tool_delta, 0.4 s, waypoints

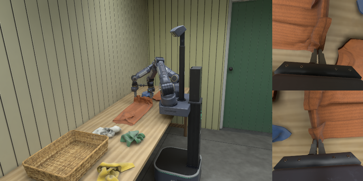R -44 723 2274, 2 100 5, -40 5 -91, 5. L 143 721 2190, 3 100 5, 40 -6 91, 5. Base. Camera 1612, -1 28 96, 100 5 0

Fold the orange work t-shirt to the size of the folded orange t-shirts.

R500548436507499500495 L499453438494500500495 B500500500
